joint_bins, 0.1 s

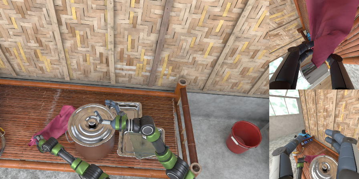R joints -59 109 36 41 -60 66, 448 495 774, 59 81 3, 81 -59 0, 60, tips 0 -39 145, 12 38 147, -12 38 146. L joints 60 75 24 -12 -66 -29, 536 999 151, 62 67 -39, -59 7 -81, 0, tips 0 8 145, 12 -5 147, -12 -4 147. Torso joints 88. Camera -176 384 1783, 60 -3 -80, 4 -100 7

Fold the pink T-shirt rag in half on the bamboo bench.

128 128 128 128 128 128 122 128 128 128 128 128 128 128 128 128 130 125 129 128 127 136 0 128 128 128 128 128 128 128 128 128 128
